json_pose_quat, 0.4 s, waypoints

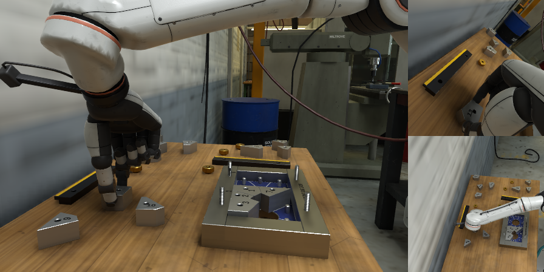R 764 112 36, 1 -3 -100, 11 -99 3, 22, tips 21 36 176, 22 99 178, 9 61 101, -14 57 90, -30 56 81. Base. Camera 520 618 243, 16 -97 -20, -99 -16 1
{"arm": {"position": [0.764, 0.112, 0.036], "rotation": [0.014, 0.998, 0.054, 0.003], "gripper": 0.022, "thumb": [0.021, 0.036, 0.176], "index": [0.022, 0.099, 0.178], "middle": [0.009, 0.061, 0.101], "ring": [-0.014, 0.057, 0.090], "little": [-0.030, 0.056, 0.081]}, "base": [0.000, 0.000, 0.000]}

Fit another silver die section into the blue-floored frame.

{"arm": {"position": [0.764, 0.111, 0.046], "gripper": 0.007, "thumb": [0.023, 0.061, 0.169], "index": [0.025, 0.076, 0.172], "middle": [0.009, 0.061, 0.095], "ring": [-0.014, 0.058, 0.084], "little": [-0.030, 0.058, 0.076]}}
